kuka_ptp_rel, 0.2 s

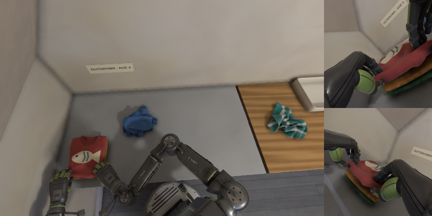R joints 78 -5 -96 100 3 -90 112, 477 194 71, 55 35 -76, 82 -5 57, 18, tips 17 32 124, 21 65 127, 4 66 126, -14 67 124, -31 69 112. L joints 53 78 -63 108 59 -8 15, 554 305 72, 59 -22 -78, -66 42 -62, 17, tips 15 -31 124, 22 -63 127, 5 -64 127, -14 -66 124, -30 -67 112. Torso joints 263. Base. Camera 226 -18 920, 37 -29 -89, -61 -79 0

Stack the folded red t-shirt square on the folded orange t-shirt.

R: PTP_REL {A1 -1.76, A2 0.09, A3 1.81, A4 0.00, A5 -1.09, A6 -0.12, A7 -2.12}
R: GRIP(60.9)
R: SET_thumb({thumb_x -0.6, thumb_y -6.8, thumb_z -1.0})
R: SET_index({index_x 0.1, index_y 3.6, index_z -1.4})
R: SET_middle({middle_x 0.0, middle_y 2.1, middle_z -1.2})
R: SET_ring({ring_x 0.7, ring_y 1.3, ring_z -1.4})
R: SET_little({little_x 0.4, little_y 2.3, little_z -0.6})
L: PTP_REL {A1 2.15, A2 0.18, A3 -2.00, A4 -0.07, A5 3.12, A6 -0.33, A7 -2.77}
L: GRIP(59.9)
L: SET_thumb({thumb_x 0.1, thumb_y 7.3, thumb_z -0.3})
L: SET_index({index_x -1.8, index_y -6.1, index_z -1.4})
L: SET_middle({middle_x -1.5, middle_y -5.6, middle_z -1.3})
L: SET_ring({ring_x 0.5, ring_y -1.4, ring_z -0.2})
L: SET_little({little_x 0.7, little_y -3.7, little_z -0.8})
